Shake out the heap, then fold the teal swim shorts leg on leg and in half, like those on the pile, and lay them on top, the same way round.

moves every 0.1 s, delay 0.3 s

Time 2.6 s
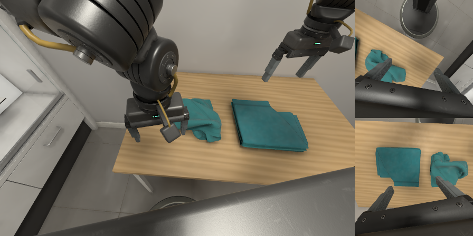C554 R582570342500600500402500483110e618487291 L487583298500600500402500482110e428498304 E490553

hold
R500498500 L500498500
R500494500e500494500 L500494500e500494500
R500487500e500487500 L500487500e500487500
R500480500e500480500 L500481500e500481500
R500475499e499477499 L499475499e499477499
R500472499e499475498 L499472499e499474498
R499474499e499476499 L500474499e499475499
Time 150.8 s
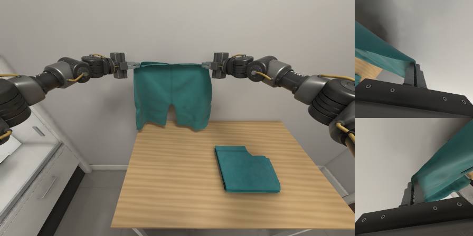C542 R532570431440525576500595469004e602551320 L449570431567523570501405531003e389549319 E500542

R501518477497500500500 L498516477498500500500e481503489
R501518475497500500500 L499517475497500500500
R501518473496500500500 L499517472497500500500
R502518470 L499518470496500500500
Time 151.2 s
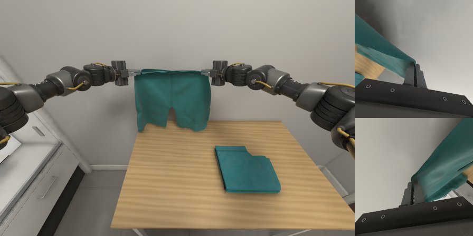C542 R533577427441526576500595467004e605555319 L450577428567524570500406533003e386553317 E500542

R502517468496500500500 L499517468496500500500
R501517468496500500500 L499516468496500500500
R501517468496500500500 L499517468497500500500
R501521469496500500500 L498520469496500500500
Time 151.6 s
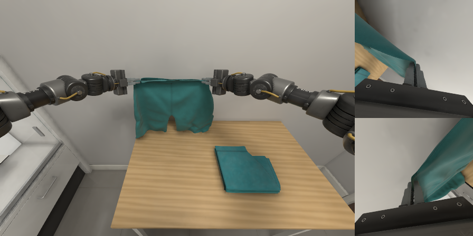C542 R533585416441529575500593463004e612557315 L450585416567528569500407537003e378555312 E500542

R501524469495500501500 L498524470496500500500
R501526469495500501500 L499526469495500500500e486506487
R502526469495500500500e513508489 L499526469495500500500e486506486
R501526469495500500500e512507490 L499525469495500500500e488506487
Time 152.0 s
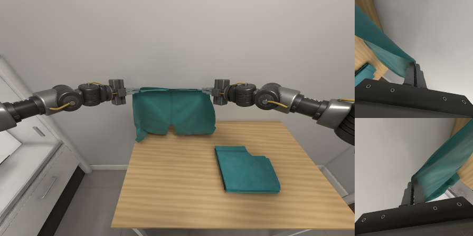C542 R533592406441533574500591459004e619560311 L449592406567530567500409541003e371557306 E500542

R501526469495500500500e511508490 L499525469495500500500e488508486
R501527468495500500500e511511489 L499526468495500500500e489509487
R501526469495501500500e511511489 L499527468495500500500e489509486
R501527468495501500500e509511489 L499527468495500500500e489510487
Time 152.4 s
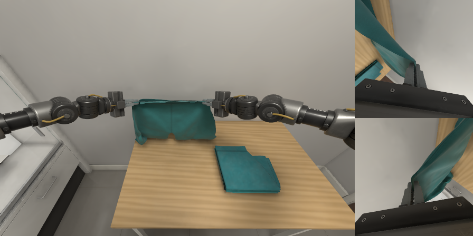C542 R532603393440538571499588453004e623563307 L449603393567535565500412547003e365560301 E500542

R501527468495500500500 L499526469495499500500e491508488
R501526469496500500500 L499526469495500500500
R501526469495500500500 L499527469495500500500
R502526469495500500500 L499526469495500500500
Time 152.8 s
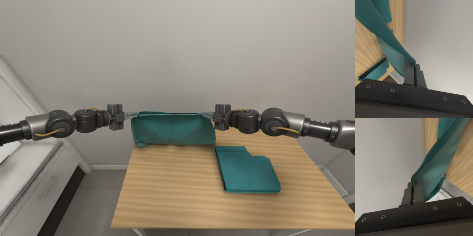C542 R532613381441542569499585447004e627568303 L449613381567539563500415553003e361564296 E500542

R501526469495500500500 L499526469495500500500
R501527469495500500500 L499526468495500500500
R501527469495500500500 L499527468496500500500
R501527469495500500500e505512490 L500526469496500500500
